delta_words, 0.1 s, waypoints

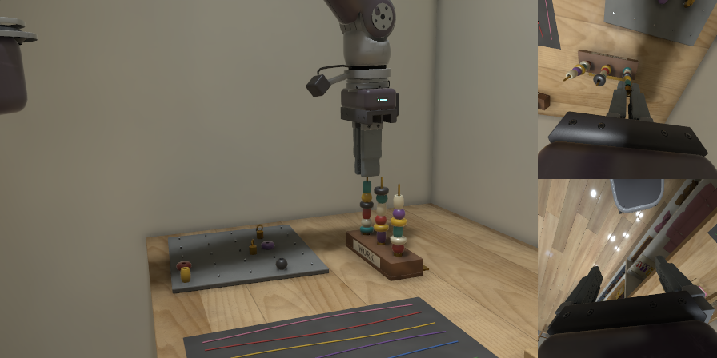R -233 70 127, 0 100 0, 49 0 87, 94. L 148 155 763, 0 100 0, -26 0 97, 11. Base. Camera 291, -1 21 98, 100 4 0

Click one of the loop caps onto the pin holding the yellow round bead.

R right 2 away 1 L left 1 up 6 tipleft 1 close 11 B500500500
